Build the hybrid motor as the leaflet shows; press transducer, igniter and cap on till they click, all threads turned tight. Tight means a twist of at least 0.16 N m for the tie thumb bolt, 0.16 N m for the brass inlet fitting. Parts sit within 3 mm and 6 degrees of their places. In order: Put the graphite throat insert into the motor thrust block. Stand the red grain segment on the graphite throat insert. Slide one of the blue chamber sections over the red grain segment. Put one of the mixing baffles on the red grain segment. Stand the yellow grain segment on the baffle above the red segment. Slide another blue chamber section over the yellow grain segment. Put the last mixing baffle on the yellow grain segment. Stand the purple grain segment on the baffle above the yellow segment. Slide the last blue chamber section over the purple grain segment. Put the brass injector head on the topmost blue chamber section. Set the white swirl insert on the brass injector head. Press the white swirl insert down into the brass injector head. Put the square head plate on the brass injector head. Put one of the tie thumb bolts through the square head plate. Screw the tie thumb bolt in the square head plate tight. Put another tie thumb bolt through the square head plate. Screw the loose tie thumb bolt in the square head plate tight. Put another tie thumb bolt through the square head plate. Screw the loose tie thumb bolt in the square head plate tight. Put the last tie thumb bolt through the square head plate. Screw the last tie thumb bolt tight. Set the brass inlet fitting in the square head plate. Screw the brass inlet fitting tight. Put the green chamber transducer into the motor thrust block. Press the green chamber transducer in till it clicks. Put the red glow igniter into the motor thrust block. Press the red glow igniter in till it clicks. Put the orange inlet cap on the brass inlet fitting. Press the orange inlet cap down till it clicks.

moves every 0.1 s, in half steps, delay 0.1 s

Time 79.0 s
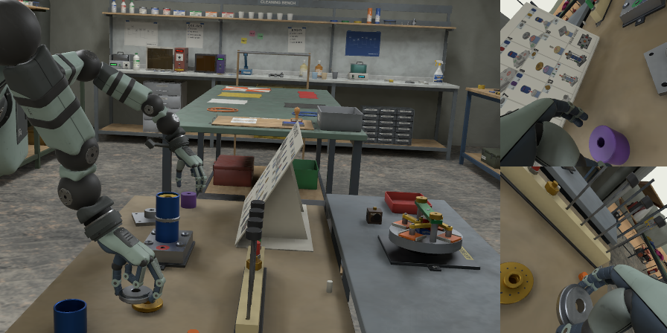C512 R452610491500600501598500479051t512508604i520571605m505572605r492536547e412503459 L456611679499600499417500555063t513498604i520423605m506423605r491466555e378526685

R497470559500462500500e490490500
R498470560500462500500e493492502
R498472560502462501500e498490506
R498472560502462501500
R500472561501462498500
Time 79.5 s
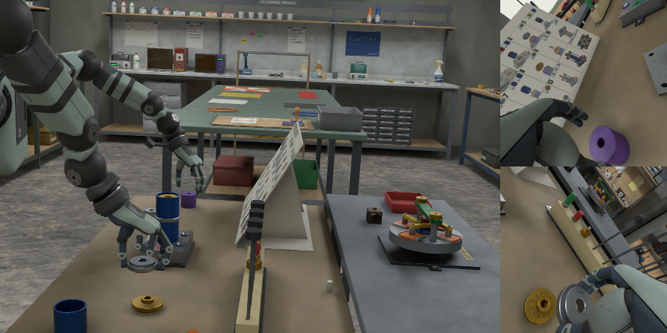C512 R452603506499600501599501515051t512508604i520571605m505572605r492536547e410500460 L456611679499600499417500555063t513498604i520423605m506423605r491466555e377526685

R500474561501462498500
R498476560500460500500
R498476560500460500500
R499474563500462500500
R499476563500462500500
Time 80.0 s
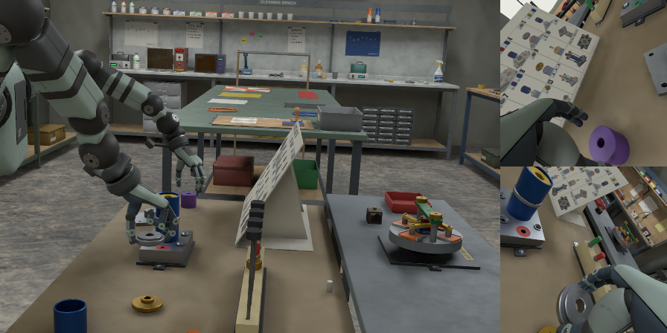C512 R453596523500600500587500549051t512508604i520571605m505572605r492536547e412496465 L456611679499600499417500555063t513498604i520423605m506423605r491466555e377526685

R499476563500462500500
R498476560502462501500
R497478562502464501500
R499480563501478498500
R499480563501492498500
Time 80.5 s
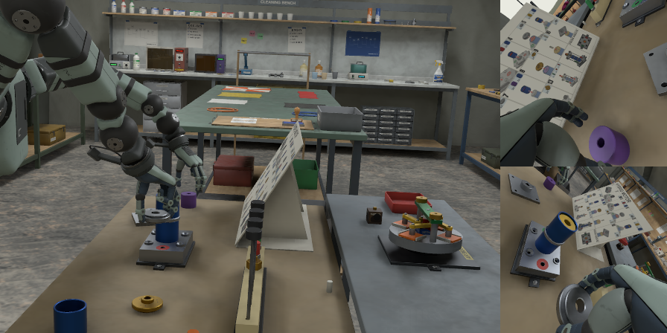C512 R453591538499600500568500573051t512508604i520571605m505572605r492536547e417492473 L456611679499600499417500555063t513498604i520423605m506423605r491466555e377526685

R499480563
R499480563
R499480563
R499482563
R499486563e513492561
